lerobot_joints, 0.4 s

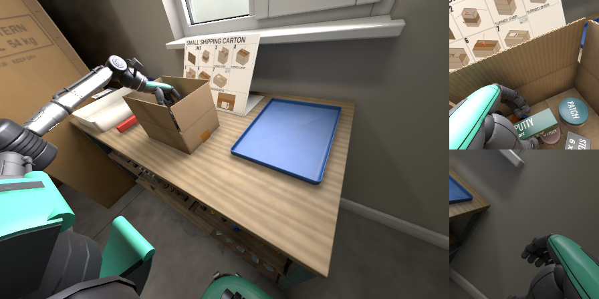R joints 52 63 -17 121 54 -72 28, 587 -271 131, 26 4 -96, 95 16 26, 61, tips 15 9 124, 21 85 125, 4 85 126, -12 85 122, -27 87 109. L joints 108 89 -84 71 115 -70 -14, 521 559 92, -8 -34 -94, -100 0 8, 40, tips 15 -19 124, 24 -74 125, 6 -74 125, -10 -39 65, -21 -39 59. Torso joints 121. Base. Head 34 31. Camera 203 51 373, 53 49 -70, 54 -82 -17
{"right_j1.pos": 51.7, "right_j2.pos": 62.5, "right_j3.pos": -16.8, "right_j4.pos": 120.7, "right_j5.pos": 54.4, "right_j6.pos": -72.3, "right_j7.pos": 28.1, "right_grip.pos": 64, "right_thumb_x.pos": 14.9, "right_thumb_y.pos": 8.9, "right_thumb_z.pos": 124.0, "right_index_x.pos": 20.5, "right_index_y.pos": 84.8, "right_index_z.pos": 125.0, "right_middle_x.pos": 3.7, "right_middle_y.pos": 85.2, "right_middle_z.pos": 125.7, "right_ring_x.pos": -12.4, "right_ring_y.pos": 84.7, "right_ring_z.pos": 121.6, "right_little_x.pos": -27.3, "right_little_y.pos": 87.0, "right_little_z.pos": 109.2, "left_j1.pos": 108.1, "left_j2.pos": 88.9, "left_j3.pos": -84.3, "left_j4.pos": 71.4, "left_j5.pos": 114.7, "left_j6.pos": -70.0, "left_j7.pos": -13.9, "left_grip.pos": 42, "left_thumb_x.pos": 15.1, "left_thumb_y.pos": -19.0, "left_thumb_z.pos": 124.3, "left_index_x.pos": 24.1, "left_index_y.pos": -73.9, "left_index_z.pos": 125.4, "left_middle_x.pos": 6.3, "left_middle_y.pos": -74.1, "left_middle_z.pos": 125.3, "left_ring_x.pos": -9.9, "left_ring_y.pos": -39.3, "left_ring_z.pos": 64.9, "left_little_x.pos": -21.2, "left_little_y.pos": -39.0, "left_little_z.pos": 58.9, "t1.pos": 121.1, "forward.pos": 0.0, "left.pos": 0.0, "turn_left.pos": 0.0, "pan.pos": 34.5, "tilt.pos": 30.7}

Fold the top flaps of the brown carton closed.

{"right_j1.pos": 51.7, "right_j2.pos": 62.5, "right_j3.pos": -16.8, "right_j4.pos": 120.7, "right_j5.pos": 54.4, "right_j6.pos": -72.3, "right_j7.pos": 28.1, "right_grip.pos": 63, "right_thumb_x.pos": 14.9, "right_thumb_y.pos": 9.0, "right_thumb_z.pos": 124.0, "right_index_x.pos": 20.8, "right_index_y.pos": 85.3, "right_index_z.pos": 125.1, "right_middle_x.pos": 3.7, "right_middle_y.pos": 85.0, "right_middle_z.pos": 125.7, "right_ring_x.pos": -12.4, "right_ring_y.pos": 84.1, "right_ring_z.pos": 121.6, "right_little_x.pos": -27.2, "right_little_y.pos": 87.0, "right_little_z.pos": 109.2, "left_j1.pos": 115.0, "left_j2.pos": 84.2, "left_j3.pos": -75.0, "left_j4.pos": 66.1, "left_j5.pos": 107.3, "left_j6.pos": -84.2, "left_j7.pos": -8.9, "left_grip.pos": 42, "left_thumb_x.pos": 15.3, "left_thumb_y.pos": -18.5, "left_thumb_z.pos": 124.3, "left_index_x.pos": 24.0, "left_index_y.pos": -73.9, "left_index_z.pos": 125.4, "left_middle_x.pos": 6.3, "left_middle_y.pos": -74.1, "left_middle_z.pos": 125.3, "left_ring_x.pos": -9.9, "left_ring_y.pos": -40.4, "left_ring_z.pos": 65.8, "left_little_x.pos": -20.8, "left_little_y.pos": -38.9, "left_little_z.pos": 59.5, "t1.pos": 121.2, "forward.pos": -0.2, "left.pos": 0.0, "turn_left.pos": 0.0, "pan.pos": 34.4, "tilt.pos": 30.7}
